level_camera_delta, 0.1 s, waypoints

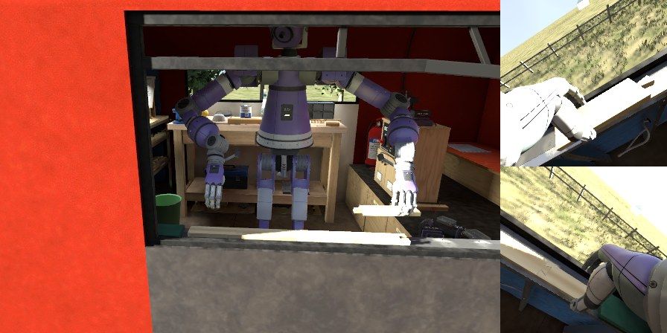R -115 460 1119, 0 100 0, -6 0 -100, 68, tips 15 5 124, 21 88 125, 4 89 125, -13 89 121. L 541 465 1080, -11 99 1, 8 0 100, 50, tips 16 -13 124, 21 -78 125, 4 -78 125, -13 -77 122. Base. Camera 1293, 0 28 96, 100 -1 0

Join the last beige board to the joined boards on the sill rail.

R500500500501500499501t500500500i500499500m500500500r500500500 L500500500500500500486t500467492i499518496m501511497r501505499 B499555500
